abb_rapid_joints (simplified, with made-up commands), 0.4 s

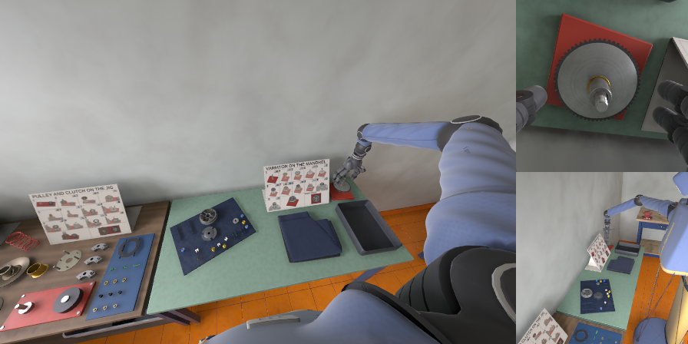R joints 84 62 -119 58 -59 19 1, 728 -809 904, -1 8 -100, 0 100 8, 114, tips 0 -69 176, 15 67 178, -15 67 178. Torso joints 914. Base. Camera 137 -36 1734, 69 -21 -69, -29 -96 -1
MoveAbsJ [83.8,61.8,-118.5,57.9,-59.2,19.0,0.8], v10, fine, tool0;
g_MoveTo 114.1;
Set_thumb [0.0,-69.5,176.3];
Set_index [15.2,67.0,177.9];
Set_middle [-15.2,67.4,177.9];
Set_torso [913.8];
Set_base [0.0,0.0,0.0];

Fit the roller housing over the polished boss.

MoveAbsJ [90.3,70.4,-118.3,73.0,-63.3,12.5,4.3], v200, fine, tool0;
g_MoveTo 114.3;
Set_thumb [0.0,-69.8,176.2];
Set_index [15.2,67.3,177.7];
Set_middle [-15.2,67.7,177.7];
Set_torso [911.8];
